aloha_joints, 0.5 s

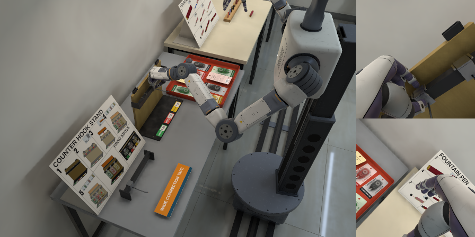R joints -17 57 62 121 75 -102 1, 349 -519 357, 0 0 -100, 100 0 0, 96, tips 15 -12 123, 21 106 124, 4 106 125, -13 107 122, -28 104 102. L joints 41 14 -40 93 5 -63 32, 688 47 221, 41 -5 -91, -89 21 -41, 13, tips 15 -27 124, 16 -65 125, 7 -45 62, -10 -43 56, -22 -42 51. Torso joints 736. Base. Camera 343 1162 1182, 14 -68 -72, -98 -19 0
[0.719, 0.244, -0.705, 1.626, 0.092, -1.101, 0.558, 0.14, 0.015, -0.027, 0.124, 0.016, -0.065, 0.125, 0.007, -0.045, 0.062, -0.010, -0.043, 0.056, -0.022, -0.042, 0.051, -0.289, 1.003, 1.077, 2.103, 1.318, -1.786, 0.021, 1.00, 0.015, -0.012, 0.123, 0.021, 0.106, 0.124, 0.004, 0.106, 0.125, -0.013, 0.107, 0.122, -0.028, 0.104, 0.102, 0.736, 0.000, 0.000, 0.000]

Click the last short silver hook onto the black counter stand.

[0.700, 0.434, -0.617, 1.804, 0.332, -1.181, 0.472, 0.18, 0.015, -0.025, 0.124, 0.016, -0.070, 0.125, 0.006, -0.043, 0.071, -0.010, -0.042, 0.063, -0.021, -0.039, 0.056, -0.290, 1.001, 1.077, 2.106, 1.316, -1.785, 0.021, 1.00, 0.015, -0.012, 0.123, 0.021, 0.106, 0.124, 0.004, 0.106, 0.125, -0.013, 0.107, 0.122, -0.028, 0.104, 0.102, 0.737, 0.000, 0.000, 0.000]
